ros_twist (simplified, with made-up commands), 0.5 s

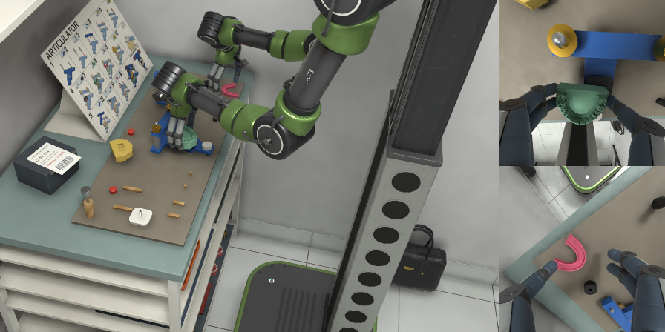R 412 -369 911, 0 0 -100, 51 86 0, 73, tips 0 -45 146, 12 46 147, -12 45 146. L 458 -56 935, 0 1 -100, -14 -99 -1, 66, tips 0 42 145, 12 -41 147, -12 -41 147. Base. Camera 102 1089 1947, 10 -72 -68, -97 -21 8

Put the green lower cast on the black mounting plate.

right_twist: {linear: {x: 0.000, y: 0.000, z: 0.000}, angular: {x: 0.00, y: 0.00, z: 0.00}}
right_gripper: {position: 0.076}
right_thumb: {thumb_x: 0.000, thumb_y: 0.001, thumb_z: 0.000}
right_index: {index_x: 0.000, index_y: -0.001, index_z: 0.000}
right_middle: {middle_x: 0.000, middle_y: -0.001, middle_z: 0.000}
left_twist: {linear: {x: 0.010, y: -0.028, z: -0.008}, angular: {x: 0.01, y: 0.00, z: 0.02}}
left_gripper: {position: 0.051}
left_thumb: {thumb_x: 0.000, thumb_y: 0.000, thumb_z: 0.000}
left_index: {index_x: 0.000, index_y: 0.000, index_z: 0.000}
left_middle: {middle_x: 0.000, middle_y: 0.000, middle_z: 0.000}
cmd_vel: {linear: {x: 0.000, y: 0.000}, angular: {z: 0.000}}
